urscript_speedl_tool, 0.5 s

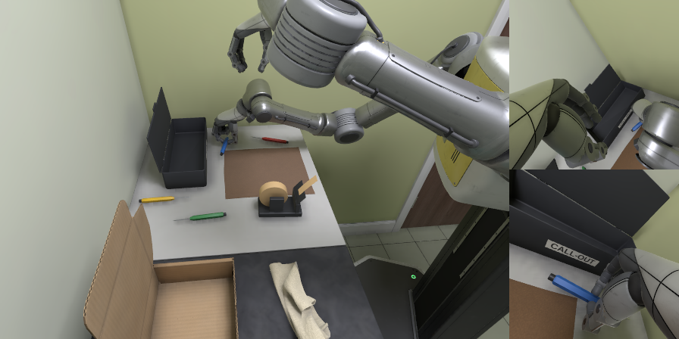R -97 639 907, -4 100 1, -97 -4 22, 1, tips 18 38 122, 19 64 123, 7 47 70, -11 45 62. L -2 304 787, 0 100 0, 96 0 -27, 32, tips 15 -27 134, 25 -75 135, 6 -75 135, -11 -75 131. Base. Camera 1464, 1 65 76, 100 -1 0

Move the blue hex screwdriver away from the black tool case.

speedl(in_tool([0.145, -0.202, -0.022, 0.05, 0.01, -0.35]), a=5) # right
rq_move(255) # right
set_thumb([0.000, -0.005, 0.002]) # right
set_index([0.000, 0.004, 0.003]) # right
set_middle([0.000, 0.002, 0.000]) # right
set_ring([0.000, 0.002, 0.000]) # right
speedl(in_tool([-0.001, 0.001, 0.000, 0.00, 0.00, 0.00]), a=5) # left
rq_move(176) # left
set_thumb([0.000, 0.000, 0.000]) # left
set_index([0.000, 0.000, 0.000]) # left
set_middle([0.000, 0.000, 0.000]) # left
set_ring([0.000, 0.000, 0.000]) # left
set_base([0.000, 0.000, 0.000])
